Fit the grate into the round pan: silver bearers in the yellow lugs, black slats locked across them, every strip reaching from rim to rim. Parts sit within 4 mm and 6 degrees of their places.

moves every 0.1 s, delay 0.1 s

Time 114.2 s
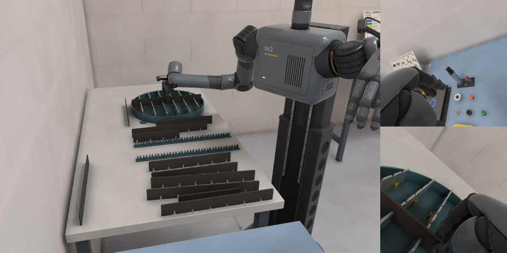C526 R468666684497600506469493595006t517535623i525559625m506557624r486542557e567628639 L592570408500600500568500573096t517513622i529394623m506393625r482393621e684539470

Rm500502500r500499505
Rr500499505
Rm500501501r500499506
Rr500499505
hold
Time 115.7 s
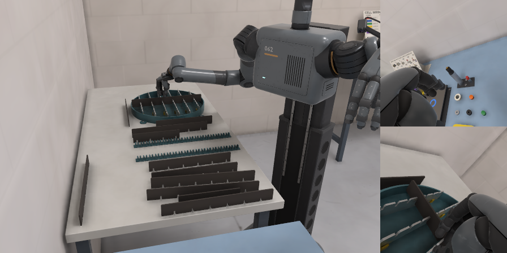C526 R463656663494600505432493573011t517533623i525561625m506560625r487540566e574624642 L592570408500600500568500573096t517513622i529394623m506393625r482393621e684539469

R494500451499470500500
R496500449499470500500e505488511
R497500449499471500500
R499500449500471500500
R501500447500470500500
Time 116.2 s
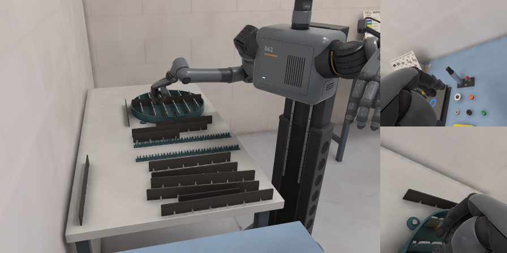C526 R460656636493600502404493525011t517533623i525561625m506560625r487540566e577619647 L592570408500600500568500573096t517513622i529394623m506393625r482393621e684539469

R503500446499470500500
R505500446499471500500
R507500447499471500500
R508500447499471500500
R509500447499472500500
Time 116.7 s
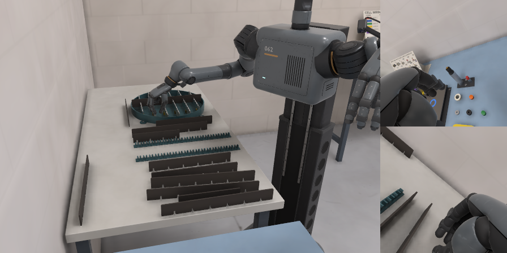C526 R463656606493600498405493470011t517533623i525561625m506560625r487540566e571613653 L592570408500600500568500573096t517513622i529394623m506393625r482393621e684539469

R511499446499472500500
R512500447499473500500
R513500447499474500500
R515499447499474500500
R516499447499474500500
